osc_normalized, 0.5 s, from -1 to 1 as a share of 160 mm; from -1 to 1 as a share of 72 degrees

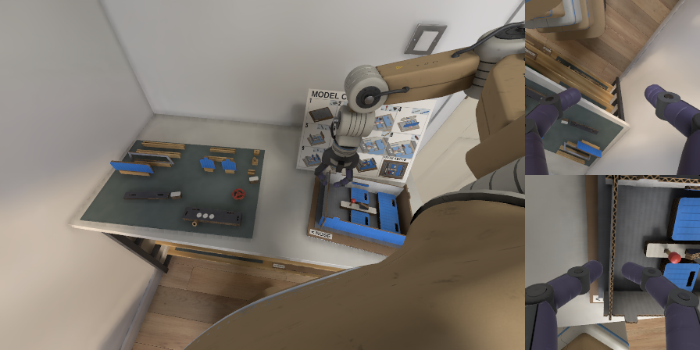R 292 -420 132, -1 -5 -100, -73 -68 4, 17, tips 0 -17 146, 0 16 146. L 179 296 503, 0 1 -100, 4 100 1, 60, tips 0 39 146, 0 -38 146. Base. Head -31 52. Camera 79 -41 650, 53 -32 -78, -52 -85 0

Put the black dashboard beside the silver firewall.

[0.008, 0.026, 0.009, -0.004, 0.001, 0.000, 0.73, 0.000, 0.000, 0.000, 0.000, 0.000, 0.000, 0.012, 0.039, -0.011, -0.003, 0.001, 0.000, 0.04, 0.000, 0.000, 0.000, 0.000, 0.000, 0.000, 0.106, 0.426, 0.056, 0.000, 0.000]
